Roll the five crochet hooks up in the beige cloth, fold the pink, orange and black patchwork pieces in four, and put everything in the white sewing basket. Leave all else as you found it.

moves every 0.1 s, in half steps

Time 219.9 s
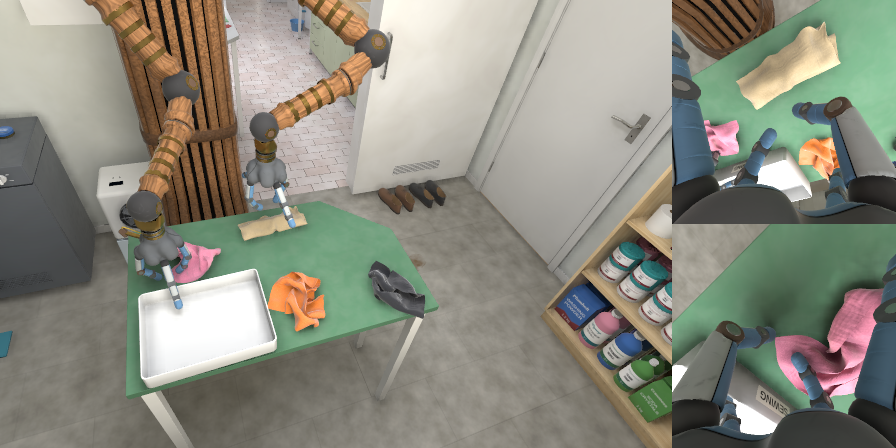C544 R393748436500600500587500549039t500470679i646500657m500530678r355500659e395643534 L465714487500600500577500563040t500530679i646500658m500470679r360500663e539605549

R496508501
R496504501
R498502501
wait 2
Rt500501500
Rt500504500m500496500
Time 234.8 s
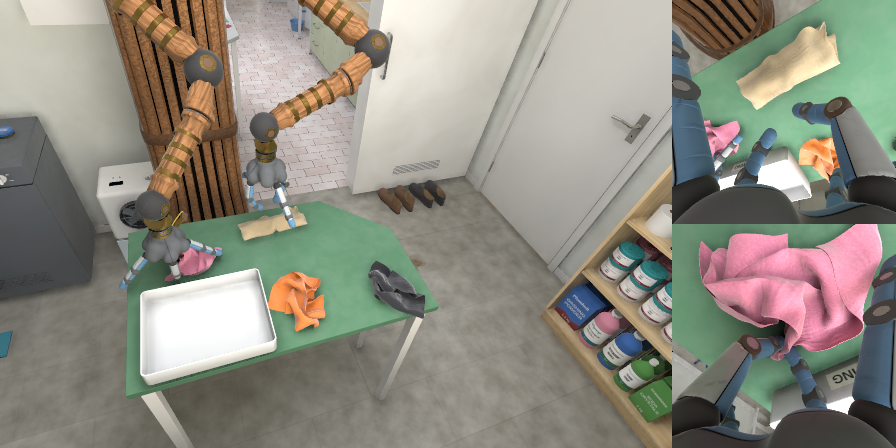C544 R397749438500600500551500414004t500490679i643500660m500513679r354500658e418621522 L465713487500600500577500563040t500530679i646500658m500470679r360500663e539605549

Rt500506500m500494500
Rt500506500m500494500
Rm500496499
Rt500510495i501500499m500487493r503500502
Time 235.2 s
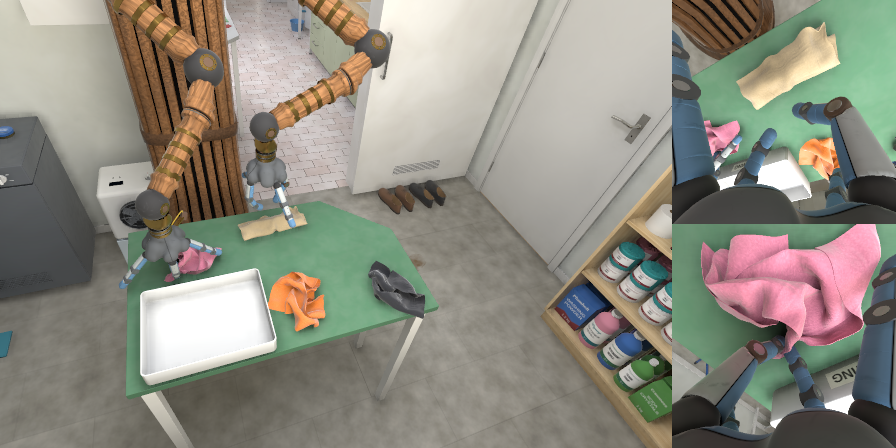C544 R397748438500600500551500414000t500491682i643500660m500511681r354500658e418620522 L465713488500600500577500563040t500530679i646500658m500470679r360500663e539605549

Rt500517490i498500502m500477486r507500506
Rt500521487i494500505m500471482r508500506
Ri492500506r508500506
Ri491500507r508500506
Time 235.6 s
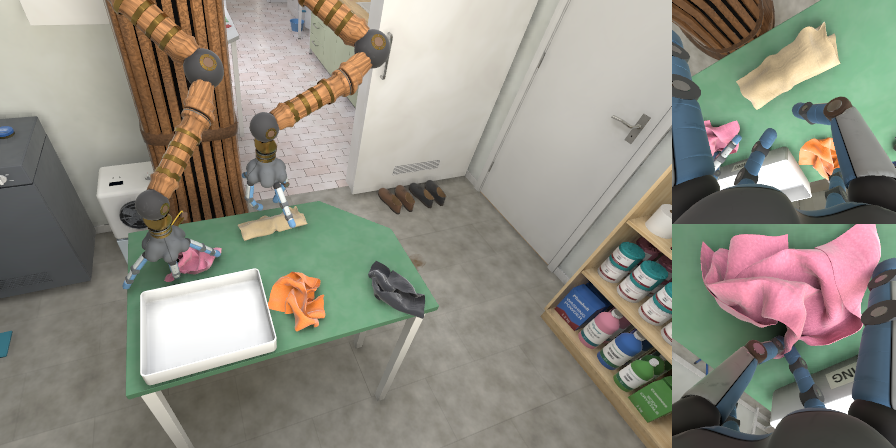C544 R397748438500600500551500414000t500492681i636500666m500511681r363500665e418620522 L465714487500600500577500563040t500530679i646500658m500470679r360500663e539605549

Ri493500505r508500505
Ri493500505r508500505
Ri496500503r508500505
Ri496500502r508500505
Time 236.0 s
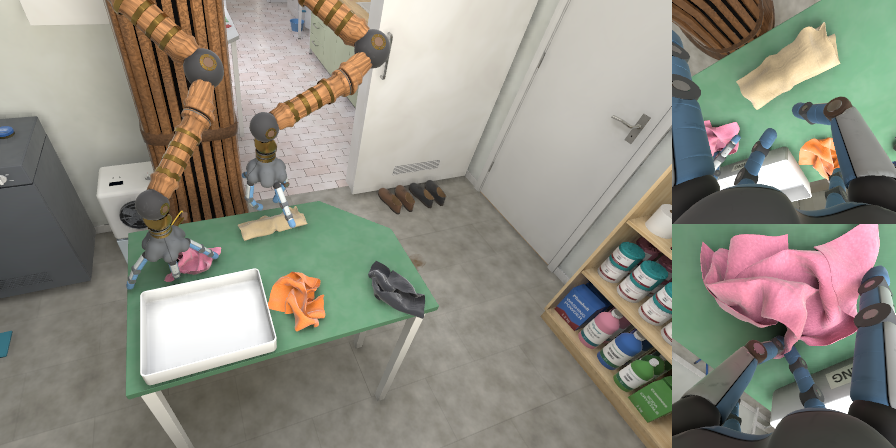C544 R397748438500600500551500414000t500492681i630500671m500511681r372500671e418621522 L465713488500600500577500563040t500530679i646500658m500470679r360500663e539605549

Ri499500500r508500505
Rr509500504
Rr508500504
hold
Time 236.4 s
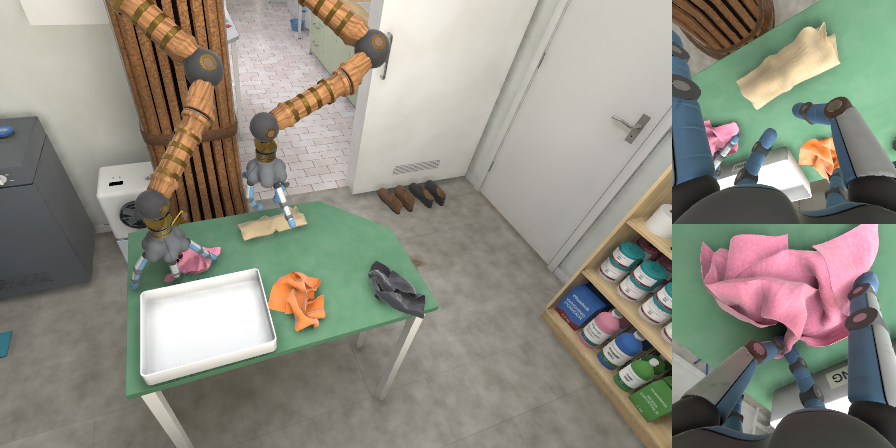C544 R397748438500600500551500414000t500492681i623500675m500511681r382500676e418621522 L465713488500600500577500563040t500530679i646500658m500470679r360500663e539605549

hold
hold
hold
Rr501500500
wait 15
R497502503
R497500503
R497494503
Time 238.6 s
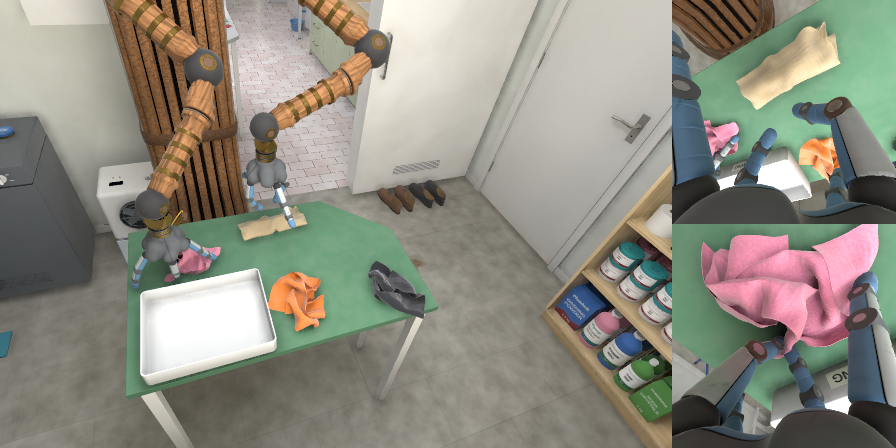C544 R397748438500600500551500414000t500492681i623500675m500512681r385500677e418620523 L465714487500600500577500563040t500530679i646500658m500470679r360500663e539605549

R497486503
R499480502
R499480502
R499480502
